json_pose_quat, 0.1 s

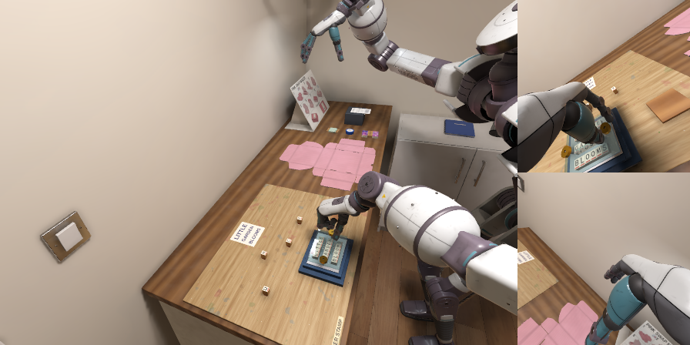R 620 -311 1375, 0 0 -100, 100 0 0, 119, tips 21 -14 152, 30 130 154, 6 130 155. L 573 222 938, 0 0 -100, -97 25 0, 0, tips 4 -43 154, 40 -72 155, 9 -54 88. Base. Camera 642 915 1644, 19 -81 -56, -98 -18 -8
{"right": {"position": [0.620, -0.311, 1.375], "rotation": [0.001, 0.707, 0.707, 0.001], "gripper": 0.119, "thumb": [0.021, -0.014, 0.152], "index": [0.030, 0.130, 0.154], "middle": [0.006, 0.130, 0.155]}, "left": {"position": [0.573, 0.222, 0.938], "rotation": [0.002, 0.613, -0.790, -0.001], "gripper": 0.000, "thumb": [0.004, -0.043, 0.154], "index": [0.040, -0.072, 0.155], "middle": [0.009, -0.054, 0.088]}, "base": [0.000, 0.000, 0.000]}

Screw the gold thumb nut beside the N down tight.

{"left": {"position": [0.572, 0.222, 0.938], "gripper": 0.011, "thumb": [0.015, -0.035, 0.154], "index": [0.029, -0.081, 0.155]}}
